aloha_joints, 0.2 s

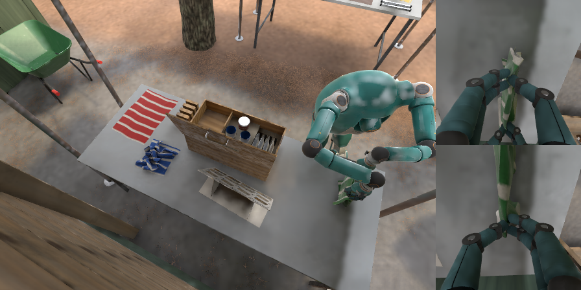R joints 93 66 -65 100 90 -90 -3, 517 -219 158, 1 0 -100, 54 84 1, 0, tips 0 -8 145, 12 7 146, -12 4 146. L joints 102 11 -61 86 -103 101 150, 394 -144 159, 0 -2 -100, 53 85 -2, 0, tips 0 8 145, 12 -5 147, -12 -4 147. Torso joints 425. Base. Camera 792 -937 1382, -49 3 -87, 13 99 -3
[1.775, 0.187, -1.066, 1.493, -1.790, 1.771, 2.623, 0.00, 0.000, 0.008, 0.145, 0.012, -0.005, 0.147, -0.012, -0.004, 0.147, 1.621, 1.154, -1.135, 1.745, 1.568, -1.570, -0.049, 0.00, 0.000, -0.008, 0.145, 0.012, 0.007, 0.146, -0.012, 0.004, 0.146, 0.425, 0.000, 0.000, 0.000]

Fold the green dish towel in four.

[1.846, 0.184, -1.083, 1.474, -1.719, 1.753, 2.645, 0.00, 0.000, -0.009, 0.137, 0.012, 0.009, 0.141, -0.012, 0.008, 0.141, 1.657, 1.193, -1.134, 1.764, 1.610, -1.592, -0.056, 0.00, 0.000, 0.007, 0.137, 0.012, -0.005, 0.141, -0.012, -0.007, 0.140, 0.425, 0.000, 0.000, 0.000]
